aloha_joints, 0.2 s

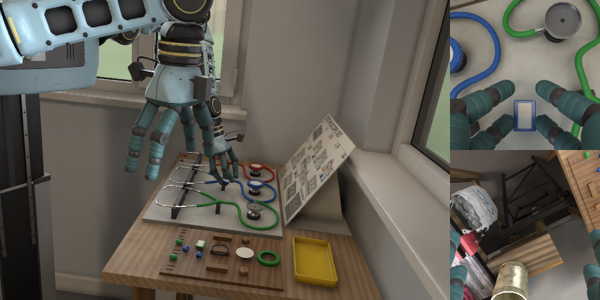R joints 81 17 -67 75 -104 107 144, 535 -68 335, 0 0 -100, 0 100 0, 112, tips 19 -66 131, 19 66 131, -19 66 131, -19 -66 131. L joints -11 104 -48 120 -164 23 4, 327 451 83, 40 7 -91, 18 -98 1, 18, tips 19 17 131, 19 -17 131, -19 -17 131, -19 17 131. Torso joints 850. Base. Camera 868 -474 522, -49 81 -31, 83 54 9
[-0.201, 1.820, -0.834, 2.092, -2.854, 0.400, 0.067, 0.16, 0.019, 0.017, 0.131, 0.019, -0.017, 0.131, -0.019, -0.017, 0.131, -0.019, 0.017, 0.131, 1.412, 0.293, -1.169, 1.305, -1.821, 1.868, 2.513, 1.00, 0.019, -0.066, 0.131, 0.019, 0.066, 0.131, -0.019, 0.066, 0.131, -0.019, -0.066, 0.131, 0.850, 0.000, 0.000, 0.000]

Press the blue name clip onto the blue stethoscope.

[-0.062, 1.837, -1.017, 2.011, -2.866, 0.375, 0.235, 0.16, 0.019, 0.017, 0.131, 0.019, -0.017, 0.131, -0.019, -0.014, 0.129, -0.019, 0.013, 0.129, 1.416, 0.292, -1.167, 1.302, -1.819, 1.871, 2.512, 1.00, 0.019, -0.066, 0.131, 0.019, 0.066, 0.131, -0.019, 0.066, 0.131, -0.019, -0.066, 0.131, 0.847, 0.000, 0.000, 0.000]
